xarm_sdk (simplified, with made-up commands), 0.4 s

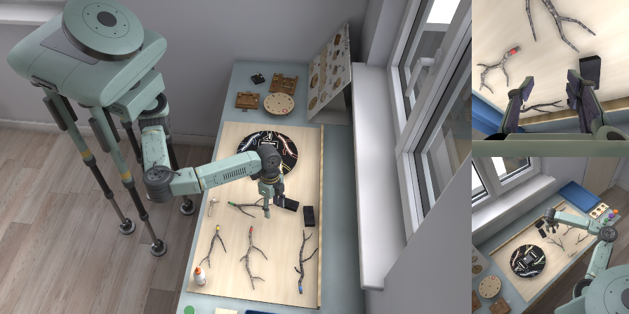R 767 -47 84, 18 -16 -97, 16 98 -13, 60. Base. Camera 1064 -716 1338, -34 51 -79, 87 50 -5
arm.set_servo_cartesian([767.1, -47.2, 83.8, -172.2, 11.4, 172.1])
arm.set_gripper_position(423)
base.move(0.0, 0.0, 0.0)

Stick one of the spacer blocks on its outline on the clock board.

arm.set_servo_cartesian([792.5, 24.8, 59.9, -179.3, 0.9, 185.8])
base.move(-0.1, -0.1, 0.0)
